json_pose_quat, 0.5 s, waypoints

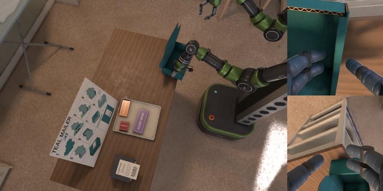R 494 -298 174, 27 26 -93, -91 39 -15, 31, tips 0 -25 145, 12 24 147, -12 24 146. L 596 116 69, 22 -11 -97, 18 98 -7, 30, tips 0 24 145, 12 -22 146, -12 -23 147. Base. Camera 602 766 1197, 11 -36 -93, -96 -27 -1
{"right": {"position": [0.494, -0.298, 0.174], "rotation": [0.188, -0.551, 0.812, 0.035], "gripper": 0.031, "thumb": [0.000, -0.025, 0.145], "index": [0.012, 0.024, 0.147], "middle": [-0.012, 0.024, 0.146]}, "left": {"position": [0.596, 0.116, 0.069], "rotation": [0.117, 0.088, 0.988, -0.045], "gripper": 0.030, "thumb": [0.000, 0.024, 0.145], "index": [0.012, -0.022, 0.146], "middle": [-0.012, -0.023, 0.147]}, "base": [0.000, 0.000, 0.000]}

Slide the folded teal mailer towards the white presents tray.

{"right": {"position": [0.494, -0.299, 0.174], "thumb": [0.000, -0.024, 0.145], "index": [0.012, 0.023, 0.146], "middle": [-0.012, 0.023, 0.146]}, "left": {"gripper": 0.014, "thumb": [0.000, 0.015, 0.145], "index": [0.012, -0.015, 0.146], "middle": [-0.012, -0.014, 0.146]}}
